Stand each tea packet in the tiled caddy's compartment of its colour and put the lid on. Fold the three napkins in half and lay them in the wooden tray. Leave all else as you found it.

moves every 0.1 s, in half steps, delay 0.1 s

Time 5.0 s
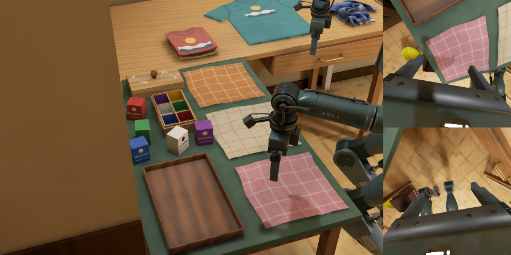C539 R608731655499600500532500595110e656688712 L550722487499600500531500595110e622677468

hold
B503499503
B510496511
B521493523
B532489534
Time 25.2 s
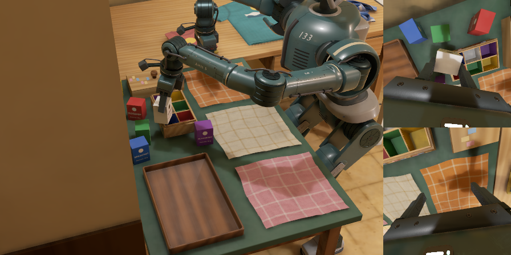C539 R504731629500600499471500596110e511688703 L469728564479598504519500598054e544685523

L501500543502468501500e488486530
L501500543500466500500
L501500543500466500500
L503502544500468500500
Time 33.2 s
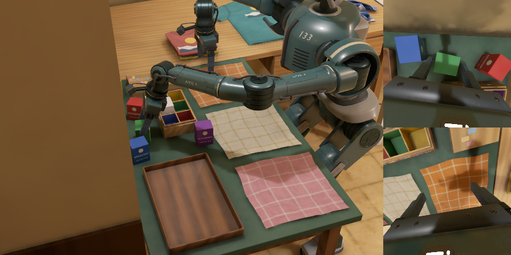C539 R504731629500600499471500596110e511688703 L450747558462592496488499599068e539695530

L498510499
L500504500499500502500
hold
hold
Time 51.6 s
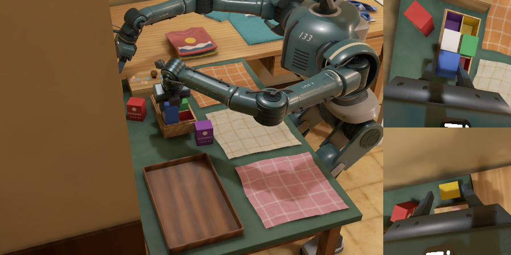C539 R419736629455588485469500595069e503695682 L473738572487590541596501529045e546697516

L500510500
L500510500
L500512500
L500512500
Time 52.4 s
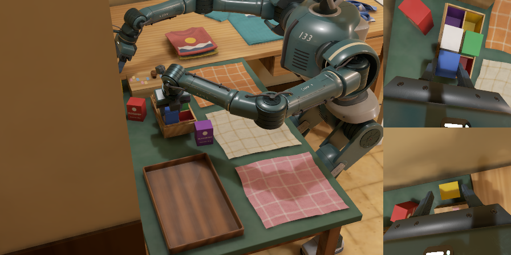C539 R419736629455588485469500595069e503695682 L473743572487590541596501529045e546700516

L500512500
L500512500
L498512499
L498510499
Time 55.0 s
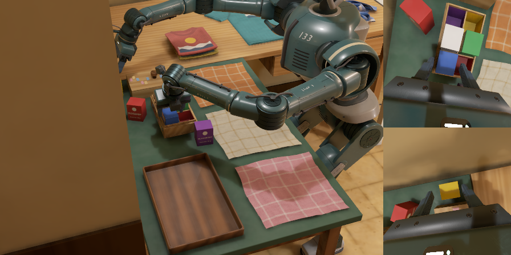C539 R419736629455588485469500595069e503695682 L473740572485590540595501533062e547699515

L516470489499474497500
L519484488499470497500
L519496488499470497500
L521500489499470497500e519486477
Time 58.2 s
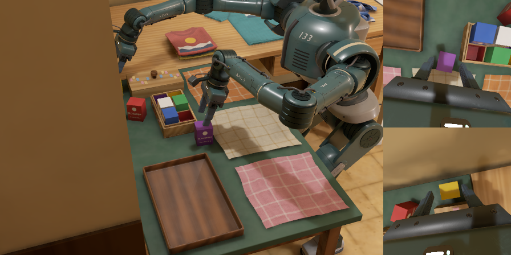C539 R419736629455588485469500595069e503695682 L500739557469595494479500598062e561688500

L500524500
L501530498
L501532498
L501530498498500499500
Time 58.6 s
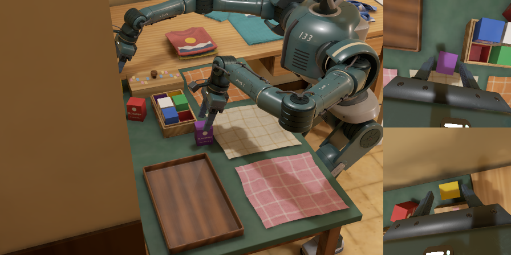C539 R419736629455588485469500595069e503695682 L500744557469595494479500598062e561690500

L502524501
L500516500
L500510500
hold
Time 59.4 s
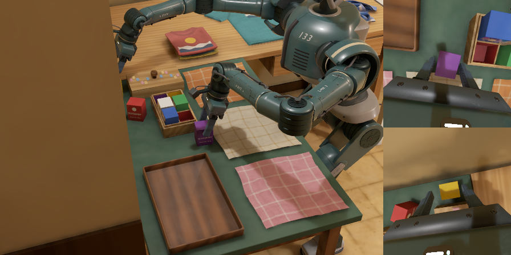C539 R419736629455588485469500595069e503695682 L500749557469595493479500598058e560693500

hold
L500500500500500500497
hold
L500500500500500500497
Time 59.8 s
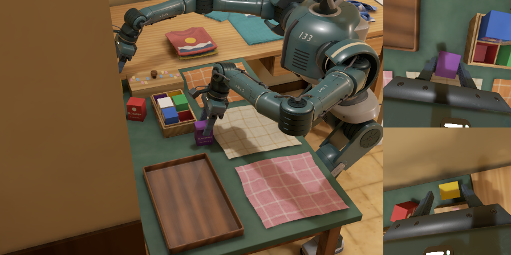C539 R419736629455588485469500595069e503695682 L500749557469595493479500598053e560693500

hold
L500500500500500500497
hold
L500500500500500500497
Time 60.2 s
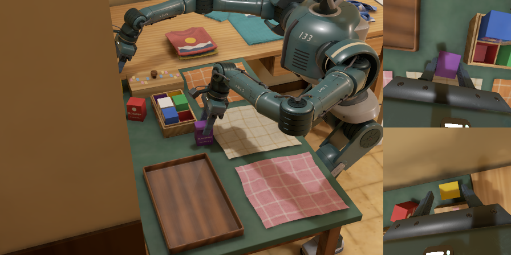C539 R419736629455588485469500595069e503695682 L500749557469595493479500598047e560693500

hold
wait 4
L500492500
L499480502500504500500
L499466502500506500500e502480501
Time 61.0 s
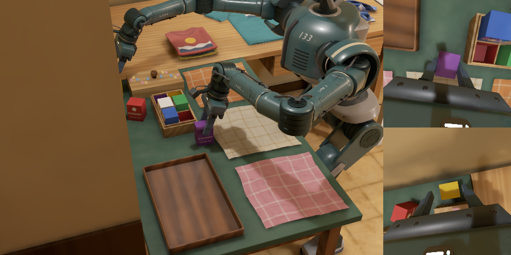C539 R419736629455588485469500595069e503695682 L500748557469595493479500598045e561692500

L497456501500508500500e506472499
L496440502500512500500
L495432504500516500500
L490432513500522500500
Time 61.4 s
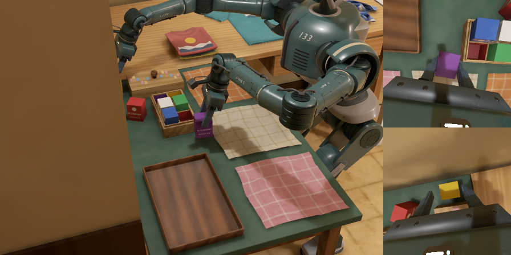C539 R419736629455588485469500595069e503695682 L500736557469595496487500599045e562686500

L482440522500528500500
L473460533500532500500
L470480538500534500500
L469494539500534500500
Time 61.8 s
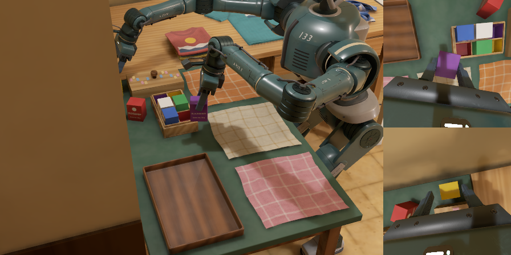C539 R419736629455588485469500595069e503695682 L495725563469595503509500600045e558683504

L468498541500534500500
L468500541500534500500
L468500541500534500500e474502531
L468500541500532500500e475498534
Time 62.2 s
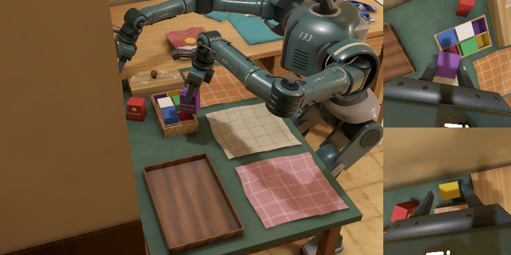C539 R419736629455588485469500595069e503695682 L488725572471595511535500594045e552684511

L468500541499534502500
L468500541500534500500
L468498541500532500500
L468498541500532500500
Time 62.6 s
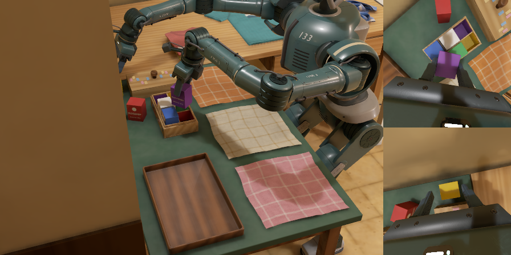C539 R419736629455588485469500595069e503695682 L481725581475595518558500582045e545685520

L468500541500534500500
L468500541499534502500
L468500541499534502500
L468498541500534500500
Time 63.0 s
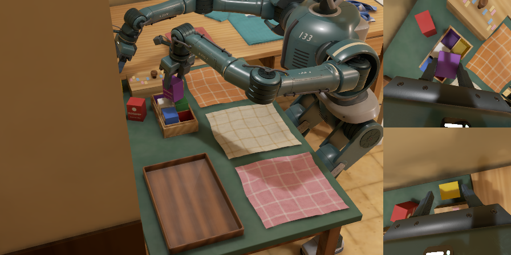C539 R419736629455588485469500595069e503695682 L474725590480595523577501564045e540687531

L466500540500534500500
L466500540500534500500
L469502539500532500500
L476514532501526503500
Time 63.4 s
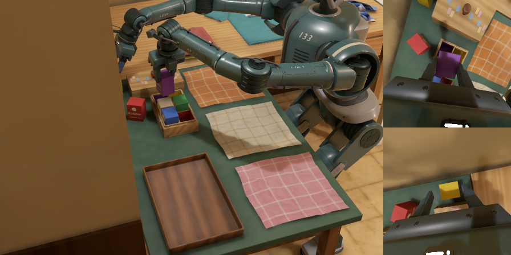C539 R419736629455588485469500595069e503695682 L467725598486595527589500545045e536687543

L481528519501520503500
L490536505499512502500
L498536499
L500528496
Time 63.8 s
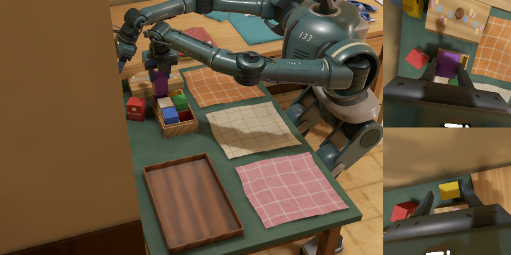C539 R419736629455588485469500595069e503695682 L463731603490595529595501530045e535691553

L500518496
L499510497
hold
hold
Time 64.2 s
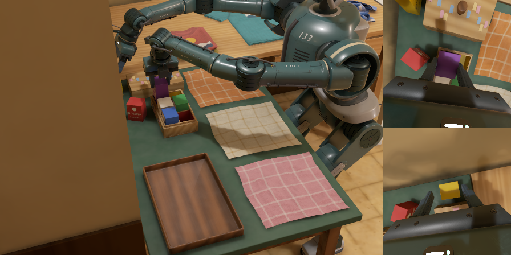C539 R419736629455588485469500595069e503695682 L463735602490595529595501530045e535693552

hold
L502500501
L502502501
L502506501
L502510501
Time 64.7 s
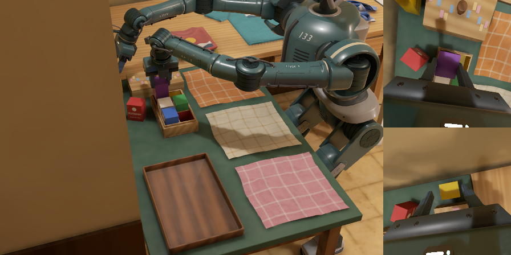C539 R419736629455588485469500595069e503695682 L464735602490595529595501530045e535693552

L502510501e499498497
L500510500
L500510500
L500512500
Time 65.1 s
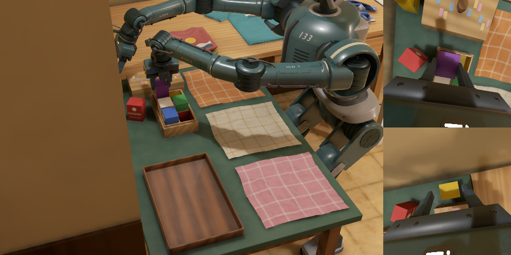C539 R419736629455588485469500595069e503695682 L464738602490595529595501530045e535694551

L500512500
L500510500
L501510498
L501512498
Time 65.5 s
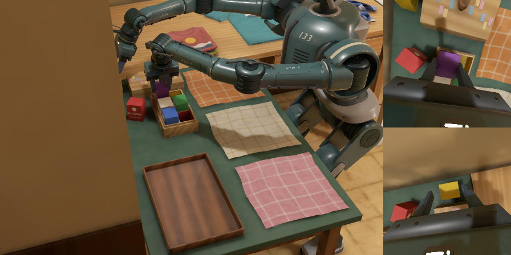C539 R419736629455588485469500595069e503695682 L464740602490595529595501530045e535695551

L500512500
L499510502
L500510500
L500510500
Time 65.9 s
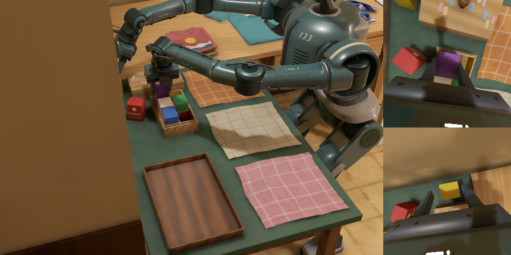C539 R419736629455588485469500595069e503695682 L464743602490595529595501530045e535696550

L500512500
L500512500
L500510500
L500510500
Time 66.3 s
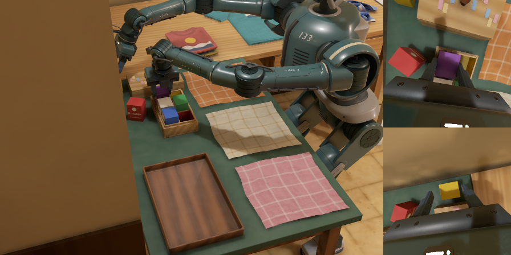C539 R419736629455588485469500595069e503695682 L464745602490595529595501530045e535698550

L500510500
L500510500
L500508500
L500506500
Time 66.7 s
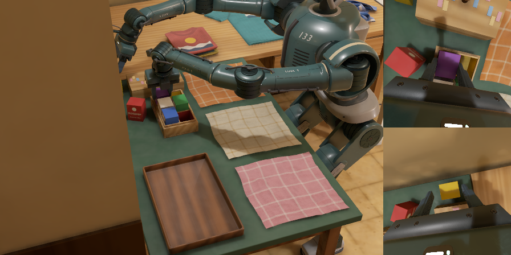C539 R419736629455588485469500595069e503695682 L464747602490595529595501530045e535699550

hold
L500504500
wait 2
L500504500500502500515
hold
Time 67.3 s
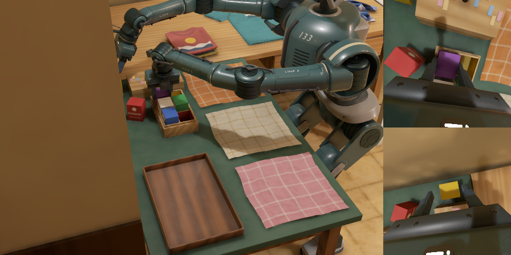C539 R419736629455588485469500595069e503695682 L464747602490595529595501530046e535699550

hold
hold
hold
hold
L500492500500498500500
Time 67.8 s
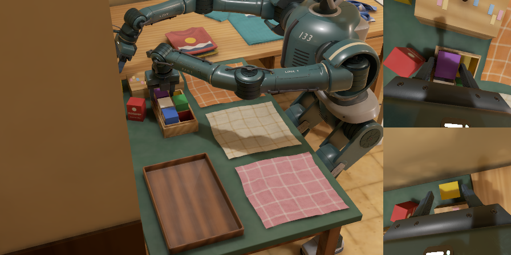C539 R419736629455588485469500595069e503695682 L464748602490595529596501530060e535699550

L500480500
L501468498502498501500
L499458497503494499500
L494454494504486500500
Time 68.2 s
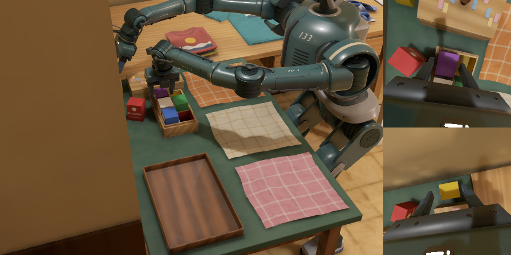C539 R419736629455588485469500595069e503695682 L464743602489595529595501531060e535696549

L488458493503480502500
L481470488504474505500e500478488
L477486488504468505500
L475498487502466504500
